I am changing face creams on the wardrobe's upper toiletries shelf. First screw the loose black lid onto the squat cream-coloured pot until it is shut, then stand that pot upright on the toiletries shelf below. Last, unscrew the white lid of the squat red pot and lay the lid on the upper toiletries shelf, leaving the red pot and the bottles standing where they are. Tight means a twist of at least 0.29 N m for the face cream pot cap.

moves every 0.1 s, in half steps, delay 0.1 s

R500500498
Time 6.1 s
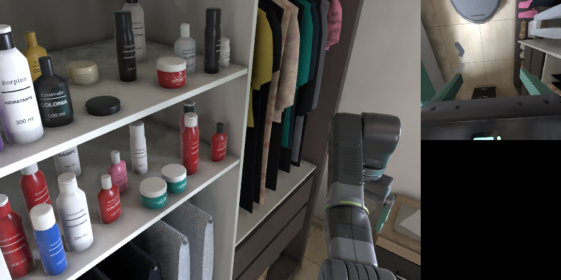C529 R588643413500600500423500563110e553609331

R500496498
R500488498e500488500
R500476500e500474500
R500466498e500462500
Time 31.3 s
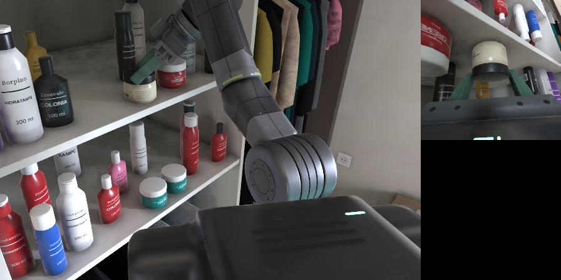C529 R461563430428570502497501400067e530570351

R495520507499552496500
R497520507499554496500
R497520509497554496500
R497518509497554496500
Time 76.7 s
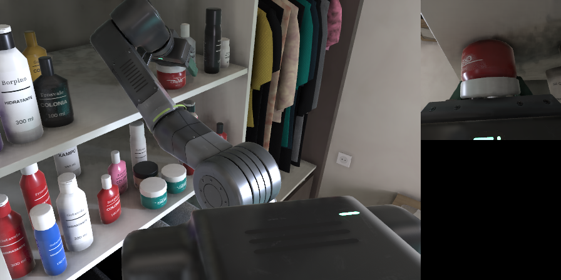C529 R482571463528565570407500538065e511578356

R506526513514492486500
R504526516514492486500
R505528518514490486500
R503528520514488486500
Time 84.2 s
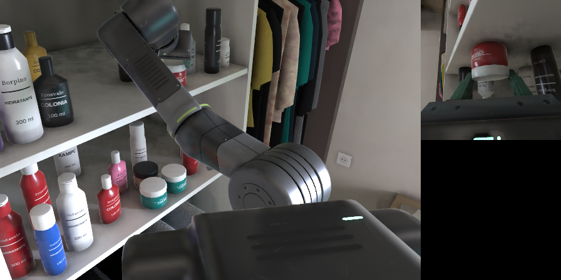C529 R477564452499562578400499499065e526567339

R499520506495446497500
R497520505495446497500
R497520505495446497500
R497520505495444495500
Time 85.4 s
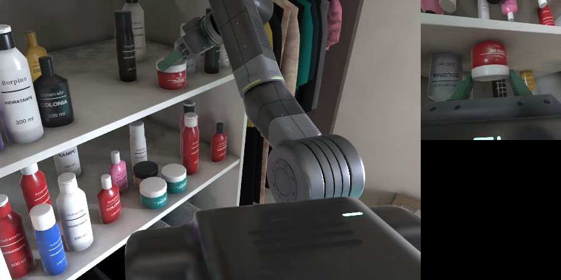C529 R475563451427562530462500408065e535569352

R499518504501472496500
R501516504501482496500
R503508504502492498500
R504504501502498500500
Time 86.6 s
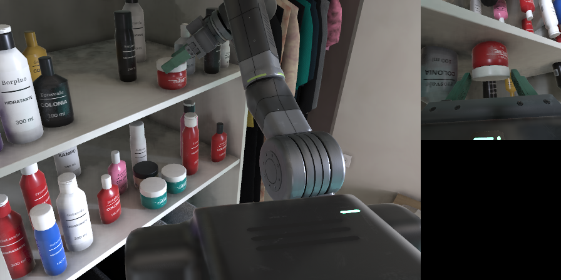C529 R476564451423562514482500402076e535573362

R502496498502548500500
R502498500500560500500
R502498500500564500500
R502498500502564500500
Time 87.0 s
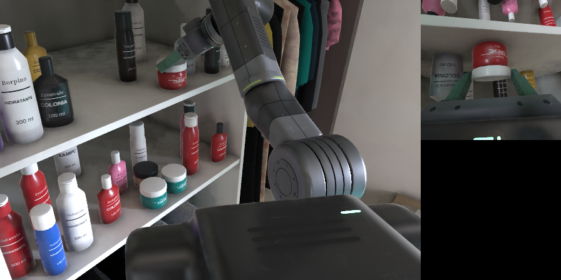C529 R476564451431562538452500413076e536567347

R504500501502566500500
R504500501500566500500
R504498501500564500500
R504496501502562500500
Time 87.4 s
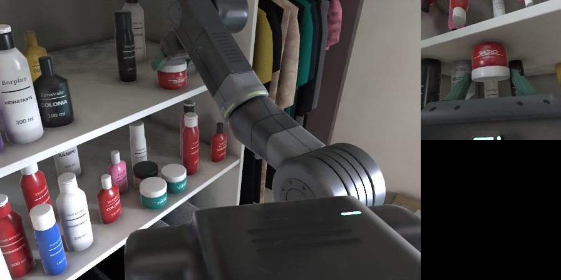C529 R476564452461562568413500450076e534565335

R504496499502554500500
R504498499502542500500
R506500499502524500500
hold
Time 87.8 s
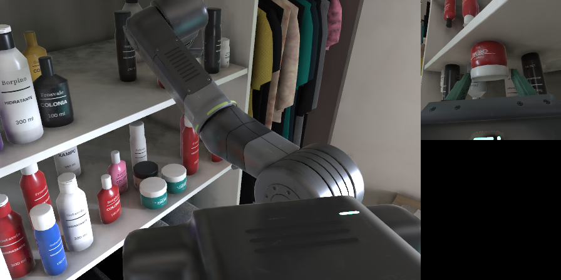C529 R476563452486562577402500482076e530566337

hold
hold
R502500500500500500460
R502500500500500500460
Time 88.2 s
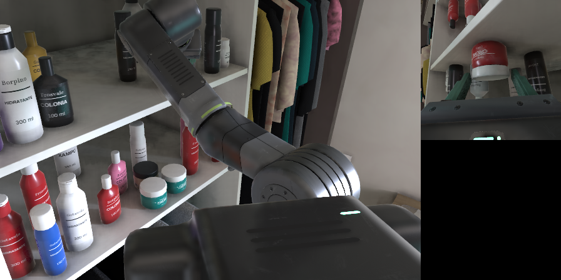C529 R477563452489561578401500486076e529566337

R502500498500500500460
R502498498500500500460
R502498498500500500490
R502498500500500500490
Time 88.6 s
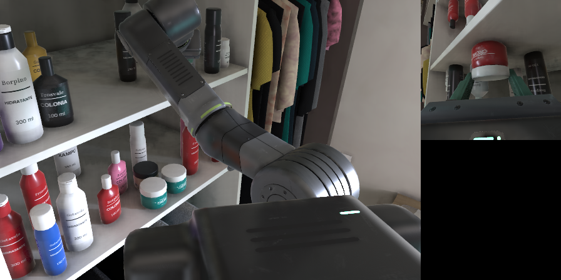C529 R477563452489561578401501486065e529566337

R504500499500500500490
R504504501498500500500
R502510502496500501500
R501514504
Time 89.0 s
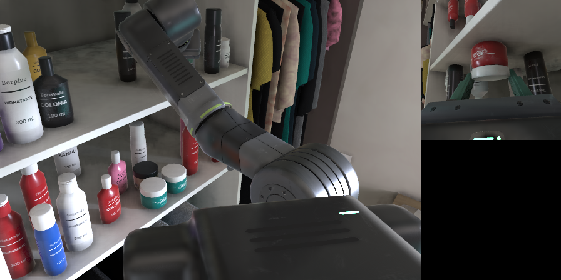C529 R477563452489562578401500486065e529566337

R501516506496498499500
R499518506494486499500
R499518506494472499500
R499520506494460499500
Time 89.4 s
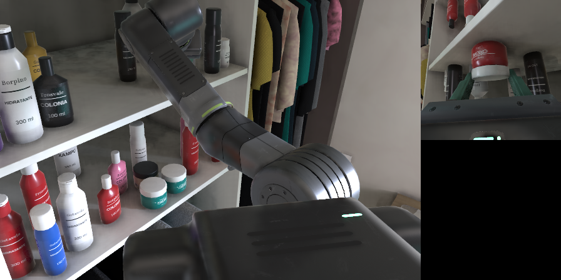C529 R477563452483562577402500479065e531565336

R497520507493452497500
R497520505493446497500
R497520505495446497500
R497520505495446497500
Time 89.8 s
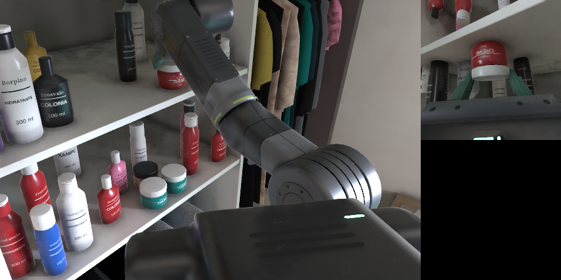C529 R476563452460562568414500449065e534565336

R496520503495446497500
R496518503495446497500
R496518503497446496500
R496518503497446494500
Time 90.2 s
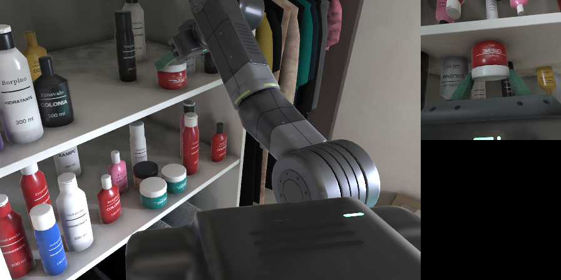C529 R476563451437562547441500420065e536566343

R496518503497448494500
R498518502497454496500
R498516502497464496500
R500512500500480498500
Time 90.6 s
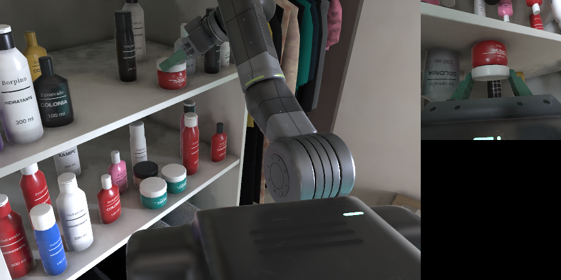C529 R475563451424562520474501403065e535572358

R502506500
R502504500
hold
hold
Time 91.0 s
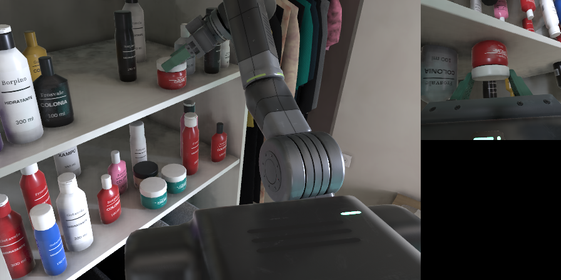C529 R475563451423562514483501401065e534574362

R504502499500500500512
R504500497
hold
R504500497500502498500
R504500497500516500500
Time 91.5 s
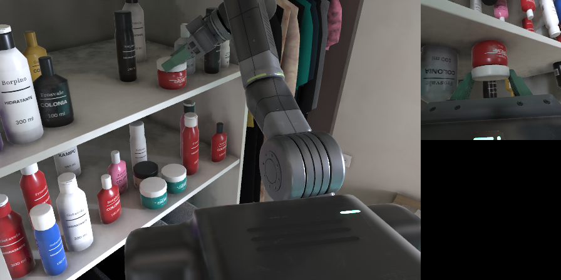C529 R475563451422562514483501401065e534574362

R502498498500534500500
R501496496500552500500
R502496500500564500500
R504498499502570500500
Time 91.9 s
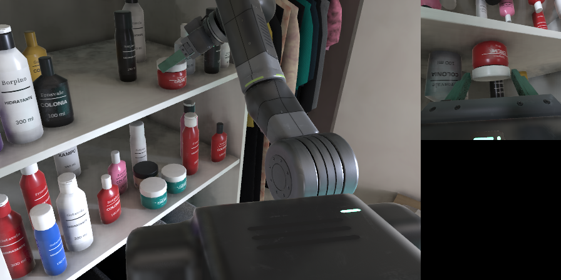C529 R476563451428562531461500408077e535569351

R504500501502572498500
R504498499500570498500
R504496501500570500500
R506496501502570500500
